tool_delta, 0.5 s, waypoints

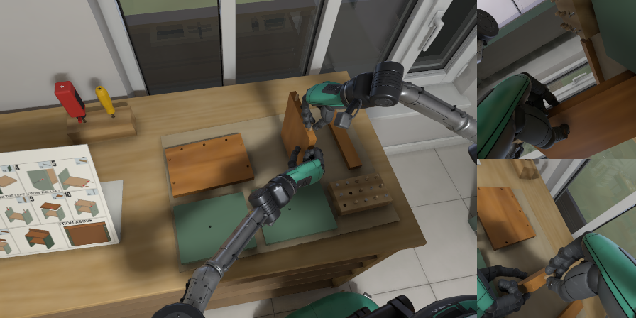R 183 635 469, 0 100 -1, -74 1 67, 0, tips 15 37 124, 24 52 125, 6 52 125, -10 40 65, -21 40 58. L 183 735 451, 9 21 97, -100 1 9, 14, tips 15 -27 124, 16 -67 126, 6 -43 75, -10 -40 66, -22 -39 60. Base. Camera 880, 1 87 50, 100 -1 0

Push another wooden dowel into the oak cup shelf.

R500501505500500500511t500495500i500509500m500508500r500500500l500500500 L500500500500500500499t500500500i499500500m500500499r500500500l501500500 B500500500
